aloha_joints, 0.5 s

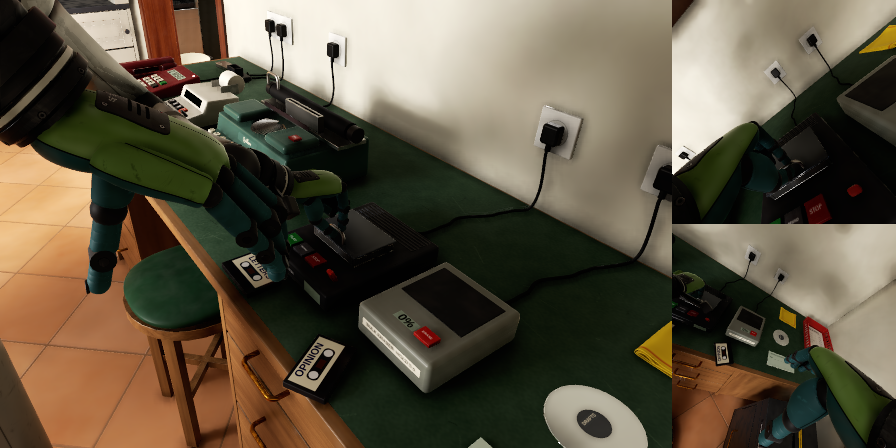R joints 67 50 -55 133 62 -88 48, 439 -130 326, 0 0 -100, 90 43 0, 96, tips 15 -12 123, 21 106 124, 4 106 125, -13 107 122, -28 104 102. L joints 14 37 -41 113 -20 -92 82, 505 295 84, 26 23 -94, -71 -61 -35, 0, tips 15 -38 125, 16 -55 126, 6 -44 75, -10 -40 66, -22 -39 59. Camera 574 -406 548, -8 83 -54, 99 11 2
[0.243, 0.651, -0.708, 1.980, -0.344, -1.597, 1.427, 0.00, 0.015, -0.038, 0.125, 0.016, -0.055, 0.126, 0.006, -0.044, 0.075, -0.010, -0.040, 0.066, -0.022, -0.039, 0.059, 1.163, 0.877, -0.958, 2.325, 1.079, -1.538, 0.836, 1.00, 0.015, -0.012, 0.123, 0.021, 0.106, 0.124, 0.004, 0.106, 0.125, -0.013, 0.107, 0.122, -0.028, 0.104, 0.102]

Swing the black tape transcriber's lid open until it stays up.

[0.243, 0.651, -0.708, 1.980, -0.344, -1.597, 1.427, 0.00, 0.017, -0.054, 0.118, 0.019, -0.038, 0.118, 0.006, -0.044, 0.069, -0.010, -0.040, 0.061, -0.020, -0.039, 0.055, 1.163, 0.878, -0.958, 2.325, 1.079, -1.538, 0.836, 1.00, 0.015, -0.012, 0.123, 0.021, 0.106, 0.124, 0.004, 0.106, 0.125, -0.013, 0.107, 0.122, -0.028, 0.104, 0.102]
